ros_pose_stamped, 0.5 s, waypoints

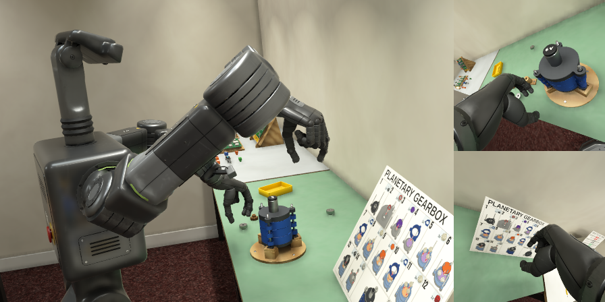R 411 -242 353, 1 0 -100, 70 -71 0, 21, tips 15 22 124, 15 72 126, 6 44 74, -10 40 66, -22 39 59. L 413 137 103, 0 -1 -100, -95 -30 0, 44, tips 15 -18 125, 24 -76 126, 7 -76 125, -10 -40 66, -21 -39 60. Base. Camera -136 -1046 628, 40 88 -24, 89 -44 -12
right_pose: {position: {x: 0.4114, y: -0.2423, z: 0.3533}, orientation: {x: 0.925, y: 0.379, z: 0.003, w: 0.000}}
right_gripper: {position: 0.0214}
right_thumb: {thumb_x: 0.0149, thumb_y: 0.0216, thumb_z: 0.1245}
right_index: {index_x: 0.0153, index_y: 0.0724, index_z: 0.1256}
right_middle: {middle_x: 0.0059, middle_y: 0.0437, middle_z: 0.0737}
right_ring: {ring_x: -0.0098, ring_y: 0.0402, ring_z: 0.0657}
right_little: {little_x: -0.0217, little_y: 0.0394, little_z: 0.0593}
left_pose: {position: {x: 0.4131, y: 0.1372, z: 0.1033}, orientation: {x: 0.806, y: -0.591, z: 0.002, w: 0.002}}
left_gripper: {position: 0.0435}
left_thumb: {thumb_x: 0.0152, thumb_y: -0.0176, thumb_z: 0.1245}
left_index: {index_x: 0.0243, index_y: -0.0762, index_z: 0.1259}
left_middle: {middle_x: 0.0065, middle_y: -0.0760, middle_z: 0.1255}
left_ring: {ring_x: -0.0096, ring_y: -0.0402, ring_z: 0.0657}
left_little: {little_x: -0.0214, little_y: -0.0392, little_z: 0.0598}
base: {forward: 0.0000, left: 0.0000, turn_left: 0.000}

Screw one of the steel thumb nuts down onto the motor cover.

right_pose: {position: {x: 0.4147, y: -0.2404, z: 0.3525}, orientation: {x: 0.925, y: 0.379, z: 0.001, w: 0.000}}
right_thumb: {thumb_x: 0.0150, thumb_y: 0.0214, thumb_z: 0.1245}
right_index: {index_x: 0.0151, index_y: 0.0714, index_z: 0.1256}
right_middle: {middle_x: 0.0058, middle_y: 0.0439, middle_z: 0.0740}
right_ring: {ring_x: -0.0099, ring_y: 0.0401, ring_z: 0.0657}
right_little: {little_x: -0.0214, little_y: 0.0387, little_z: 0.0586}
left_pose: {position: {x: 0.4157, y: 0.1387, z: 0.1018}, orientation: {x: 0.806, y: -0.591, z: 0.001, w: 0.005}}
left_gripper: {position: 0.0443}
left_thumb: {thumb_x: 0.0152, thumb_y: -0.0173, thumb_z: 0.1246}
left_index: {index_x: 0.0242, index_y: -0.0754, index_z: 0.1259}
left_middle: {middle_x: 0.0065, middle_y: -0.0761, middle_z: 0.1254}
left_ring: {ring_x: -0.0097, ring_y: -0.0401, ring_z: 0.0655}
left_little: {little_x: -0.0213, little_y: -0.0393, little_z: 0.0593}
base: {forward: 0.0019, left: 0.0009, turn_left: 0.000}
